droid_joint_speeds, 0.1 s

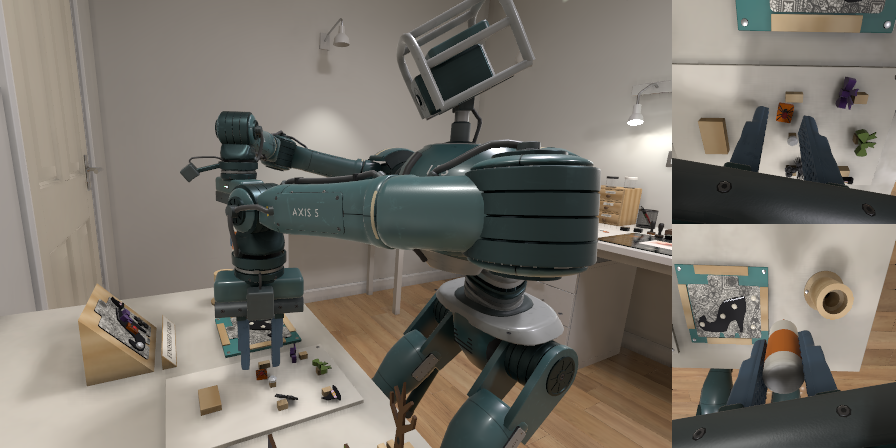R joints 104 25 -88 92 -77 97 -131, 461 -77 143, 1 -1 -100, 33 -94 1, 27. L joints 98 38 -100 102 95 -84 -36, 460 151 36, 1 0 -100, -99 14 -1, 29. Torso joints 265. Base. Camera 526 594 315, -35 -91 -20, -93 36 2

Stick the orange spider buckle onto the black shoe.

[0.02, 0.52, 0.05, 0.30, 0.02, 0.12, -0.20, 0.79, 0.00, 0.01, 0.00, 0.00, 0.00, 0.01, -0.01, 0.73, 0.000, 0.000, 0.000, 0.00]
